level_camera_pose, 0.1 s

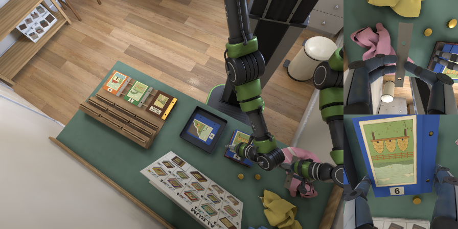R 226 968 154, 7 99 12, 90 -1 -44, 126, tips 0 -71 146, 12 73 146, -12 73 146. L 403 889 54, 0 100 0, -89 0 45, 12, tips 0 15 128, 12 -15 131, -12 -15 131. Base. Camera 1011, -11 93 35, 99 12 0
R557742288507599512590499456126t500500500i500500500m500500500 L601722264500600500411500545012t500500500i500500500m500500500 B500500500

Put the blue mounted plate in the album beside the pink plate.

R557743288507599512590499456112t500510503i500494502m500491503 L601722263500600500411500545000t500496498i500504498m500502499
